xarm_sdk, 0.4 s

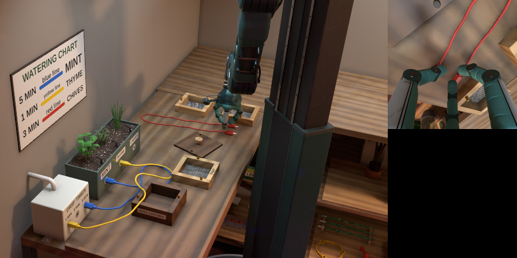R -60 -346 40, -7 -21 -98, -56 -80 21, 24, tips 0 -21 153, 17 10 152, -18 10 152. Base. Camera 838 1218 1042, -38 -78 -50, -91 41 6
arm.set_servo_cartesian([-60.5, -346.2, 40.3, 167.8, -3.2, -34.2])
arm.set_gripper_position(140)
arm.move_thumb(0.0, -20.5, 152.6)
arm.move_index(17.3, 10.0, 152.3)
arm.move_middle(-18.0, 10.4, 152.1)
base.move(0.0, 0.0, 0.0)

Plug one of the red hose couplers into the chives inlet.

arm.set_servo_cartesian([-51.1, -344.9, 37.1, 170.9, -0.9, -34.3])
arm.move_thumb(0.0, -19.9, 152.6)
arm.move_index(16.9, 9.8, 152.3)
arm.move_middle(-18.2, 10.4, 152.1)
base.move(0.1, 0.0, 0.0)
